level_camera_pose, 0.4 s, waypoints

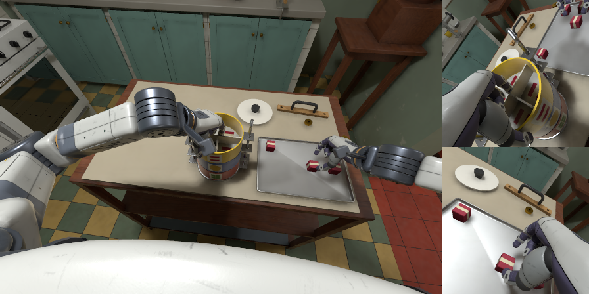R 312 526 308, -23 97 7, 12 -4 99, 25, tips 15 19 124, 15 75 125, 6 43 74, -10 40 66, -21 39 60. L -29 437 305, 0 100 1, -66 1 -75, 50, tips 15 -3 124, 15 -91 125, 6 -45 63, -10 -43 56, -22 -42 51. Base. Head 7 56. Camera 602, 0 83 56, 100 0 0
R578632327477597507512496599025t500500500i500500500m500500500r500500500l500500500 L493609326500600501434501425050t500500500i500500500m500500500r500500500l500500500 B500500500 E500500

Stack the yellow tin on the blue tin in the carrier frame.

R578631327 L493609326500600502434502425059t500508500i500493500m500502507r500501504l501502505 E501500
